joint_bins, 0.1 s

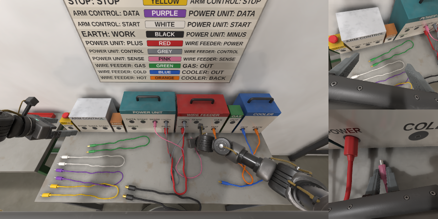R joints 25 28 -60 86 -20 -52 70, 520 -174 20, 49 10 -87, 20 -98 0, 15. L joints 3 76 -4 127 -62 -15 91, 440 415 315, 50 -28 -82, -48 -88 0, 110. Torso joints 931. Base. Head 0 51. Camera 126 0 820, 62 0 -78, 0 -100 0

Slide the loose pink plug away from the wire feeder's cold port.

128 128 128 128 128 128 128 70 128 128 128 128 128 128 128 255 128 128 128 128 128 128
